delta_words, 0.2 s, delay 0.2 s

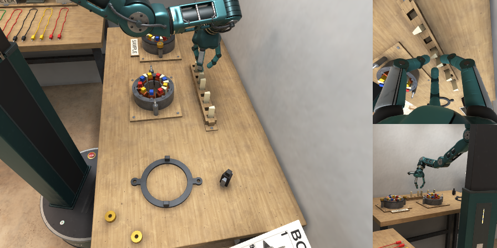R 90 550 721, 0 100 0, 64 0 -77, 26, tips 0 -21 152, 19 11 152, -19 11 153. Base. Camera 665, 4 78 62, 100 -5 0

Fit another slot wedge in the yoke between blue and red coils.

R down 13 ccw 1 open 1t500501500i500500500m500500500
